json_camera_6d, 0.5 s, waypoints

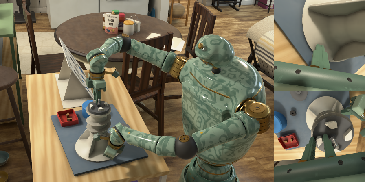R -182 42 1621, -6 86 51, 39 49 -78, 21. L -129 294 1635, -28 57 77, 32 -70 63, 0. Base. Camera 1126, 5 -86 -51
{"right": {"position": [-0.182, 0.042, 1.621], "rotation": [0.920, -0.153, 0.361, 0.388, 0.489, -0.781], "gripper": 0.021}, "left": {"position": [-0.129, 0.294, 1.635], "rotation": [-0.904, -0.428, -0.015, 0.322, -0.703, 0.634], "gripper": 0.000}, "base": [0.000, 0.000, 0.000]}

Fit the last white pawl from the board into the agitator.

{"right": {"position": [-0.173, 0.007, 1.607], "rotation": [0.916, -0.160, 0.368, 0.398, 0.491, -0.775], "gripper": 0.021}, "left": {"position": [-0.129, 0.294, 1.635], "rotation": [-0.905, -0.426, -0.016, 0.320, -0.704, 0.634], "gripper": 0.000}, "base": [0.000, 0.000, 0.000]}
